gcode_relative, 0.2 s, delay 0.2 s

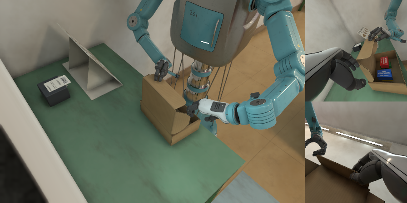R 455 31 225, 90 42 -11, 5 14 99, 0, tips 15 41 124, 21 54 125, 3 53 125. L 517 273 245, -14 -33 -93, -35 90 -27, 39, tips 16 -20 124, 21 -74 126, 4 -74 126. Base. Camera 1000 457 849, -51 -43 -74, -66 75 2

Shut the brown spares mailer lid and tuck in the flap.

T1 G91 G1 X-1.6 Y0.5 Z-2.3 A2.2 B0.0 C0.1 S0.0
T1 M100 (thumb) 0.2 -18.9 8.4
T1 M100 (index) 1.2 16.0 7.7
T1 M100 (middle) -1.5 8.9 4.6
T2 G91 G1 X0.0 Y0.0 Z0.0 A0.0 B0.0 C0.0 S39.0
